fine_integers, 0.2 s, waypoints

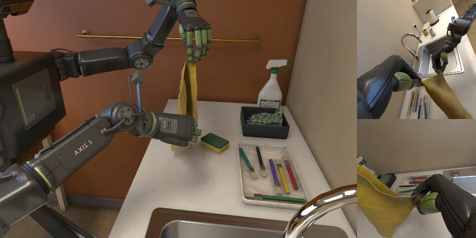R 568 -45 1120, 14 78 -61, 99 -12 8, 0, tips 16 46 121, 22 57 125, 4 55 124, -12 52 122, -27 54 109. L 564 72 1288, 10 -21 -97, -42 88 -23, 0, tips 11 -43 125, 17 -50 125, 3 -50 126, -12 -47 121, -28 -49 109. Base. Camera 635 -685 1483, -12 88 -46, 99 14 0
56776,-4458,112021,-17840,-16403,-9539,0,1587,4606,12135,2179,5714,12488,372,5520,12361,-1247,5244,12174,-2711,5438,10928,56372,7189,128762,-6732,29998,-3562,0,1066,-4268,12522,1733,-4991,12518,303,-4959,12616,-1249,-4700,12147,-2765,-4867,10941,0,0,0

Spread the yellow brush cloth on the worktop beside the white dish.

57651,-5312,112767,-18239,-17268,-8960,0,1768,5747,11619,2069,4686,12077,393,5291,12268,-1247,5237,12175,-2717,5431,10928,57325,7683,128260,-8157,29403,-3633,0,1718,-7070,11425,1964,-3458,11902,416,-4111,12150,-1249,-4697,12148,-2771,-4861,10940,19,4,3
